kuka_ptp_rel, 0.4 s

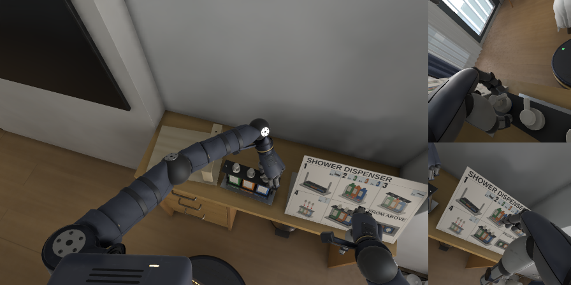R joints 81 91 -87 133 -121 60 -130, 430 -351 1142, 0 0 -100, 100 0 0, 96, tips 15 -12 123, 21 106 124, 4 106 125, -13 107 122, -28 104 102. L joints 66 -7 -69 32 95 -83 -96, 551 -79 987, 1 0 -100, 61 79 0, 44, tips 15 -17 125, 24 -76 126, 6 -77 125, -10 -40 66, -21 -39 59. Torso joints 863. Base. Camera 157 -108 1995, 40 24 -89, 42 -90 -6

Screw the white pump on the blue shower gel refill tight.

R: PTP_REL {A1 -0.09, A2 0.13, A3 -0.09, A4 -0.18, A5 0.04, A6 -0.31, A7 -0.21}
L: PTP_REL {A1 0.77, A2 -0.73, A3 -1.87, A4 -1.66, A5 2.00, A6 0.03, A7 -0.91}
L: GRIP(42.1)
L: SET_thumb({thumb_x 0.0, thumb_y -1.9, thumb_z 0.0})
L: SET_index({index_x 0.0, index_y 1.8, index_z 0.0})
L: SET_middle({middle_x 0.0, middle_y 3.0, middle_z 0.3})
